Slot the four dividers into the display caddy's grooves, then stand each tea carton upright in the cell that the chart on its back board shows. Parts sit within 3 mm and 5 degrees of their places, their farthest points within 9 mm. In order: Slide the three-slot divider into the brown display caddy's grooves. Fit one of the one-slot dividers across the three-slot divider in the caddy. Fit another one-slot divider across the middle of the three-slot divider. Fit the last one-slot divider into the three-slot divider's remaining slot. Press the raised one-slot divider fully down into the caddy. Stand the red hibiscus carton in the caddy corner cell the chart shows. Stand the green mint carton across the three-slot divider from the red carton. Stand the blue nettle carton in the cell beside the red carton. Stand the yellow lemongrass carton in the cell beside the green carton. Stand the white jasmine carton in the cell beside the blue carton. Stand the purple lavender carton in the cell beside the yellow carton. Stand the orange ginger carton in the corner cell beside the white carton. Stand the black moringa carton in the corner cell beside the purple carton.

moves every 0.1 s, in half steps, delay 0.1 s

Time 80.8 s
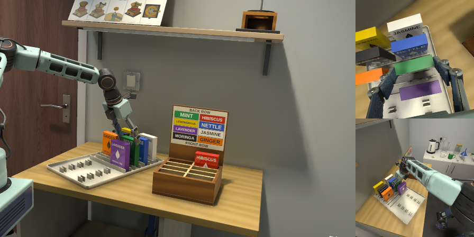C512 R456591573528589537580501440086e362511503

R522438488500496500500
R544438474499492499500
R562450458500486500500
R572460448500482500500e560464492
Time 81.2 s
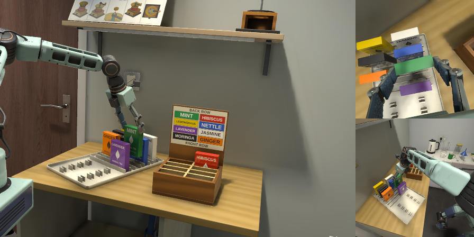C512 R462576569527589538582500443086e369502500

R577472439500482500500
R577480436500482500500
R579486439500482500500
R582488445499482499500
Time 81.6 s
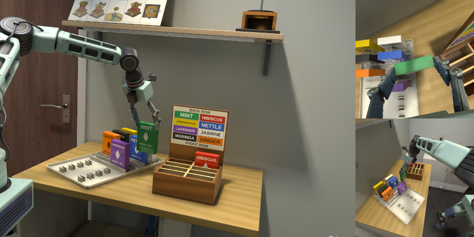C512 R479570556521588542589500455086e384496498

R589488452499482499500e589496495
R591490461500482500500e596508496
R591498469500484500500e596516496
R582506474499488499500e587522494
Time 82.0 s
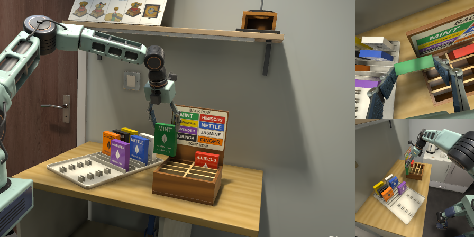C512 R499568546515589544595499468086e405497497

R556510482501494499500e558518496
R530512489501498499500
R514506495
hold
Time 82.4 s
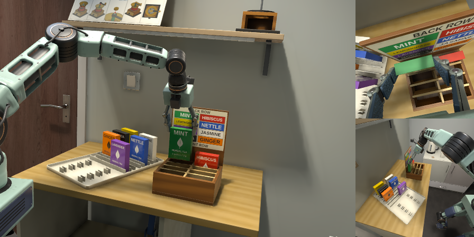C512 R510570542513588545596499473086e414500496

hold
hold
hold
R500506503
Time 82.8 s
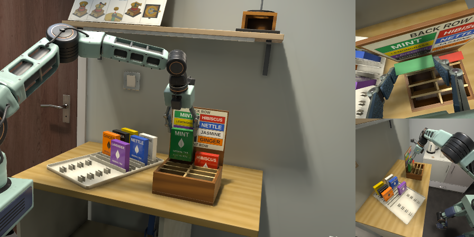C512 R510570542514588545596499473086e414500496

R498516504
R498530504500498500500
R500542503
R500550500
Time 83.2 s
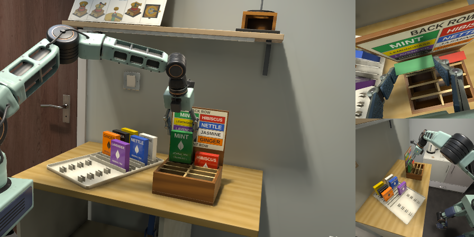C512 R510575543513588545596499473086e415502498

R500552500
R500550500
R501548499
R500534500
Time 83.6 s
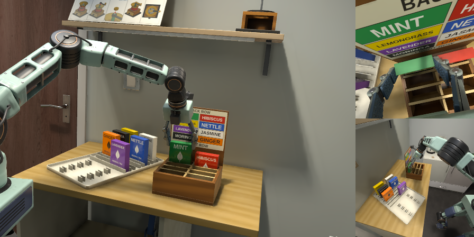C512 R510586543513588545596499473086e416506500

R500520500
R499510499
hold
hold
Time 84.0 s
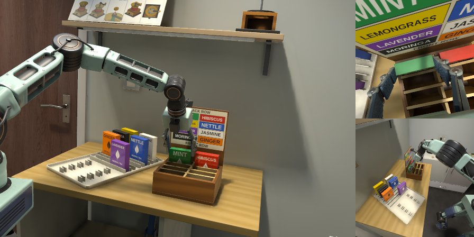C512 R510590543513588545596499473086e416507500

hold
R500500500500500500504
hold
R500492500
R500480500
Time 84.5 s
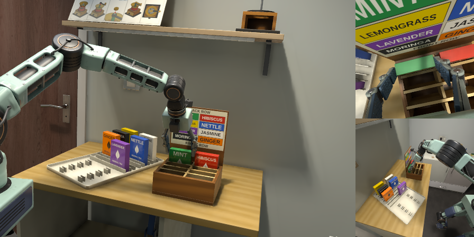C512 R510590543513588545596499473090e416506500

R500466500
R500456500
R490456504
R474464507
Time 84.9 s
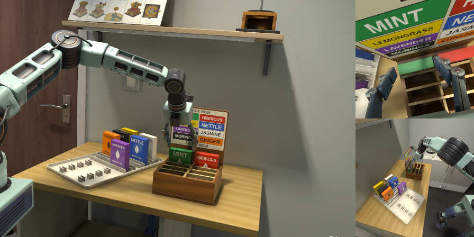C512 R510582543514588545596499473090e414502498

R451476517500508500512e446484506
R426484529500520500500e410484514
R409494539499530501500e390490516
R406500548499536501500e386502514
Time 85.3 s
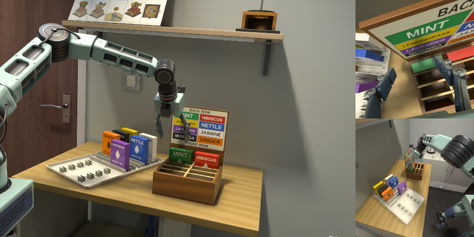C512 R497578548518588544593499464101e397499500

R412504558499536501500e396518513
R419504568499532501500e410530514
R427506574499524501500e433534515
R435508580e455536516
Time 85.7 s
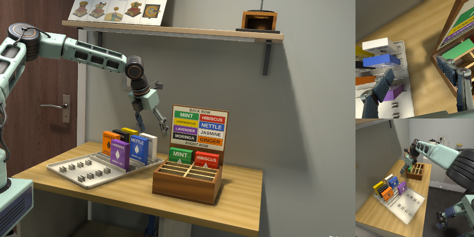C512 R478578561527589537581499441102e377504503

R446512584
R453518583
R463522569
R475520544
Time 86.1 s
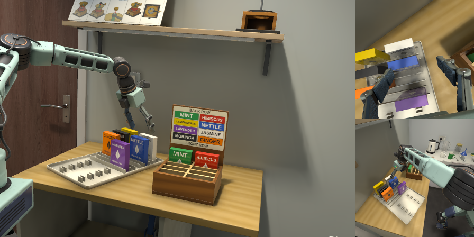C512 R466582579528589535579499439102e373512506

R489514521
R495506507
hold
hold
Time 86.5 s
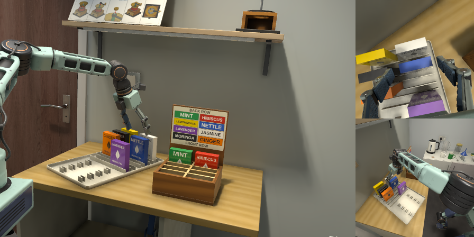C512 R463584583528589536579500439102e372514507

hold
R503504500
R504512502
R503524503
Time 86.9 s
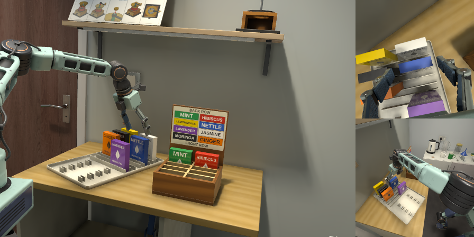C512 R464585583528589536579500439102e373514507

R503532506
R503536506
R504534504
R504526502
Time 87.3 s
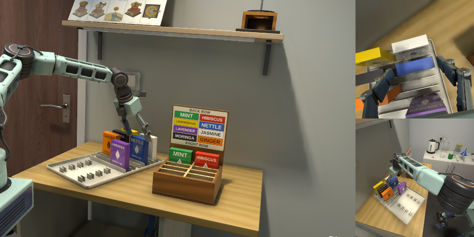C512 R464593584528589536579500439102e374518509

R501516501
R500508500
R500502500
hold
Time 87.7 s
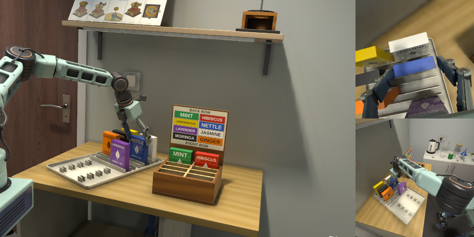C512 R465595584527589536579500439102e374519509

R500498500500500500485
hold
hold
hold
R500500500500500500495
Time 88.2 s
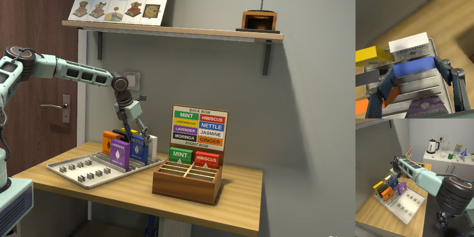C512 R465595584527589536579500439088e374519509

hold
R500498500
R501488501
R500472500
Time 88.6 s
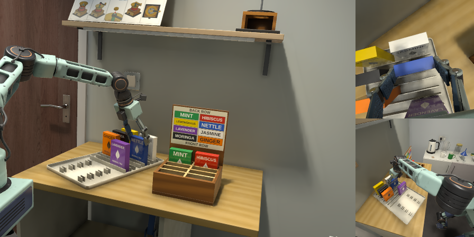C512 R465594584527589536579500439086e374518509

R501450499
R503434494
R514422477500498500500e505464485
R523418457500494500500e509456481
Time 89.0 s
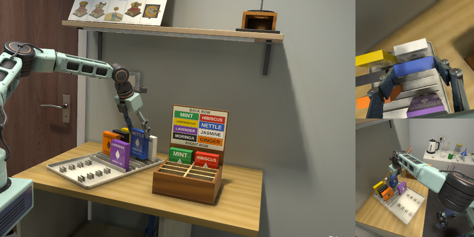C512 R465582583528589536580500440086e375512507

R533424441501490501500
R539436430501488501500
R544448420500488500500
R545458416497488500500
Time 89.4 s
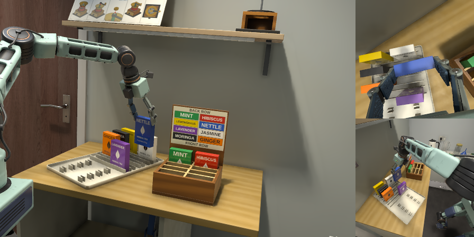C512 R473567570525589539584501446086e379500500

R550466415499488501500
R555474412500488500500
R561482412500488500500e549472480
R562490420499488501500
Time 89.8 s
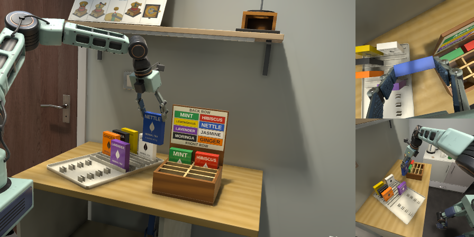C512 R485560551521589541589500454086e388491494

R573498426497486500500
R578502432499486499500
R585508442500488500500
R590516453500490500500
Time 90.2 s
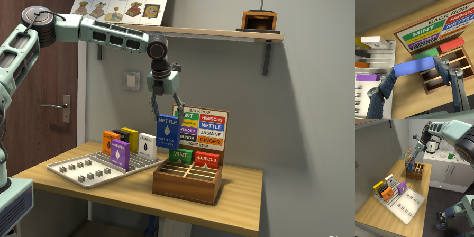C512 R501559535517589542593500464086e406490491

R597524467500490500500e602540497
R596530478500488500500
R591538485499492499500
R580540493500496497500
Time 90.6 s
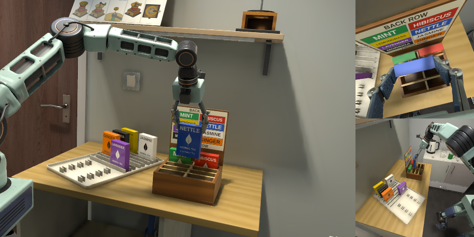C512 R522565528512589543596501472086e428500489

R554536497
R531526499
R511510501
R503502500
